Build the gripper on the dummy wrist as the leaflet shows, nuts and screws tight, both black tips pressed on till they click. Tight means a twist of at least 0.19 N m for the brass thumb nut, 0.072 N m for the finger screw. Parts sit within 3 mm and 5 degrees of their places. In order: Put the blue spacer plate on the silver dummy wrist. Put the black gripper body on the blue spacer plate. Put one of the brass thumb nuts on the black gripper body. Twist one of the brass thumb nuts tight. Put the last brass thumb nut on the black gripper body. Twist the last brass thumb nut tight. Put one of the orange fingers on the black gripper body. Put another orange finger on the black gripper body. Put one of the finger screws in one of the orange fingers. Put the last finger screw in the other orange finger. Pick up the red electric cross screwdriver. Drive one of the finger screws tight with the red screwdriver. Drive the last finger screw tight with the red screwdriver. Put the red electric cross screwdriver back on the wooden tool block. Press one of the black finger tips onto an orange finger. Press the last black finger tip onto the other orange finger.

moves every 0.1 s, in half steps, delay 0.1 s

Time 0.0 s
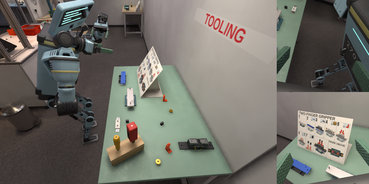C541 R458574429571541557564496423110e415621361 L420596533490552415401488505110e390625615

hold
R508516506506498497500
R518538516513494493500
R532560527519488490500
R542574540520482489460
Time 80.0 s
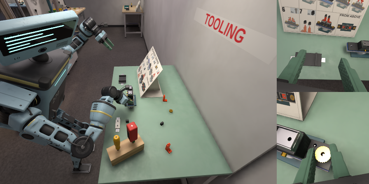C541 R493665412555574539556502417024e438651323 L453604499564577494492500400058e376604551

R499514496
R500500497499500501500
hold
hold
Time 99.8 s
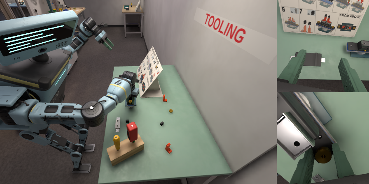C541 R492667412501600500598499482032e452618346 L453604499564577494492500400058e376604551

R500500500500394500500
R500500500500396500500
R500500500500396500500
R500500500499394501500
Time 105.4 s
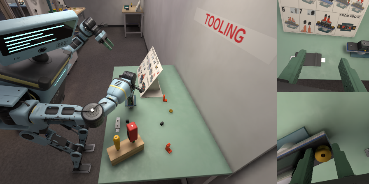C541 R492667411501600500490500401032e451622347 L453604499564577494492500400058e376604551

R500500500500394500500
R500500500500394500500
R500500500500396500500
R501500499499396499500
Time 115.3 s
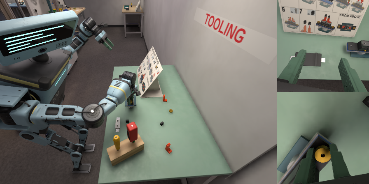C541 R492667411501600499438500422025e451624347 L453604499564577494492500400058e376604551

R500500500500512500500
R500500500500510500500
R500500500501510499500
R500500500501510499500
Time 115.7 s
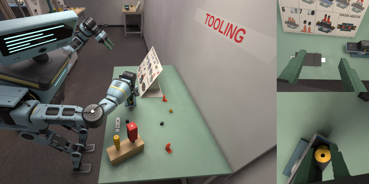C541 R492667411501600499430500429025e451624347 L453604499564577494492500400058e376604551

R500500500500514500500
R500500500500520500500
R500500500500526500500
R500500500500528500500
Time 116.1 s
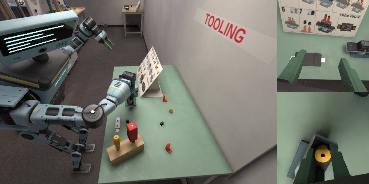C541 R492667411502600500421501439025e451624347 L453604499564577494492500400058e376604551

R500500500500528500500
R500500500500526500500
R500500500500528500500
R500500500500528500500
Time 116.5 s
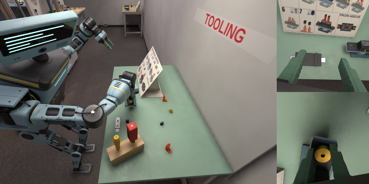C541 R492667411501600499411501454024e451625347 L453604499564577494492500400058e376604551

R500500500500524500500
R500500500500514500500
hold
hold
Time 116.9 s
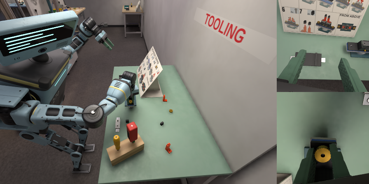C541 R492667411501600499405501469024e451625348 L453604499564577494492500400058e376604551

R500500500501502499510
R500500500501502499508
R500500500500500500500
hold
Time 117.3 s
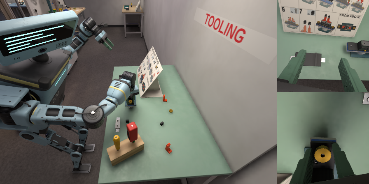C541 R492667411502600500405502469032e451625347 L453604499564577494492500400058e376604551

R500496500
R500484500
R500478500500490500500
R500486500500466500500
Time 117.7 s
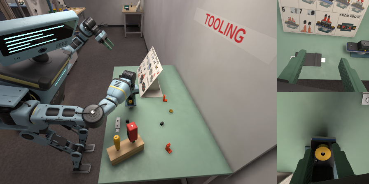C541 R492665411502600500405501468032e451625347 L453604499564577494492500400058e376604551

R500496500500440500500
R500500500500416500500
R500500500499402501500
R500500500499396501500
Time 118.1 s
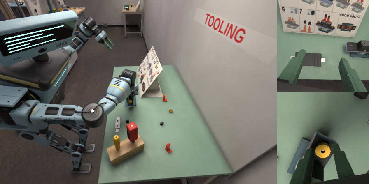C541 R492664411501600500433501426032e451622347 L453604499564577494492500400058e376604551

R500500500500396500500
R500500500500396500500
R500500500499402499500
R500500500499420499500
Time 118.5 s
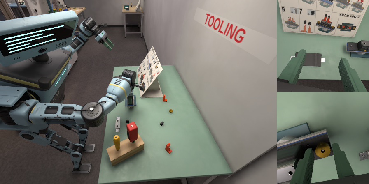C541 R492664411501600500505500400032e452620346 L453604499564577494492500400058e376604551

R500488500500442500500
R500462500500472500500
R501438499500492500500
R500426500
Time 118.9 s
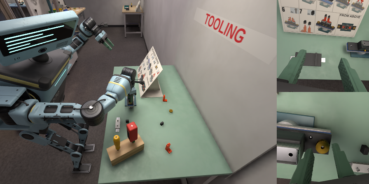C541 R492659411502600500540499408032e452617346 L453604499564577494492500400058e376604551

R500426500500502500513e501452504
R500440500e500448503
R500460500e500458503
R500482500e500478503
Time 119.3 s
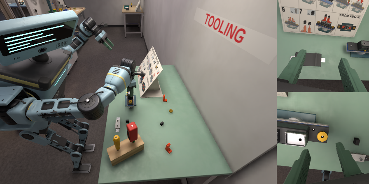C541 R491643411502600500539499408045e452605347 L453604499564577495492500400058e376604551

hold
hold
hold
hold
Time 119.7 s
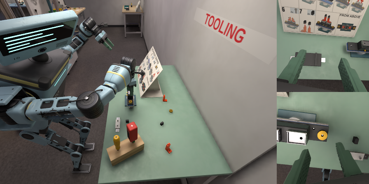C541 R491643411502600500539499408045e452604347 L453604499564577494492500400058e376604551

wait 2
B501503501
B503508503
B505513505
B506517506
B507521507
